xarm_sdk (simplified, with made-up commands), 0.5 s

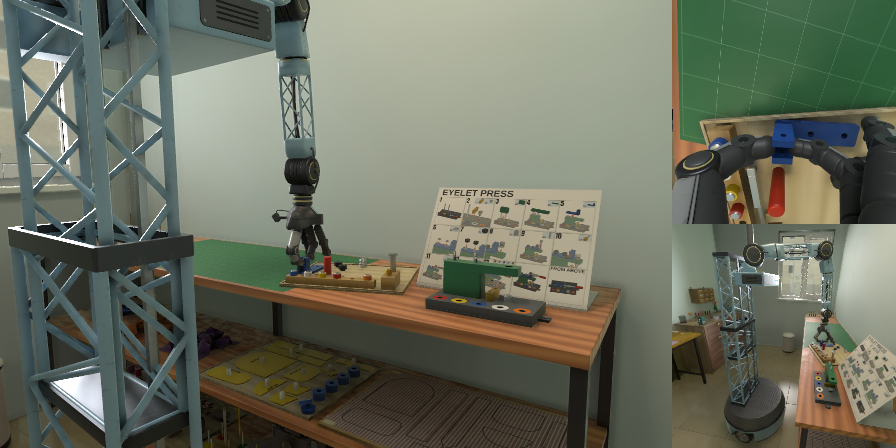R 596 241 42, 0 0 -100, 96 27 0, 13, tips 0 -22 158, 30 106 171, 0 14 160, -30 107 170. Base. Camera -396 -732 332, 76 64 -12, 65 -76 -1
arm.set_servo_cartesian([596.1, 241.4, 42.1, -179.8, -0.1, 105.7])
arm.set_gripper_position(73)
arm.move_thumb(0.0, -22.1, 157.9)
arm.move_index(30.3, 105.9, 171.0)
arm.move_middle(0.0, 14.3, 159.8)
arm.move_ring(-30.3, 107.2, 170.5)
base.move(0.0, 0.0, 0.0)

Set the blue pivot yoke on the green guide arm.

arm.set_servo_cartesian([597.2, 234.5, 95.0, -179.8, -0.1, 107.2])
arm.set_gripper_position(0)
arm.move_thumb(0.0, -8.1, 150.1)
arm.move_index(30.3, 96.7, 175.4)
arm.move_middle(0.0, -7.6, 146.1)
arm.move_ring(-30.3, 99.4, 174.0)
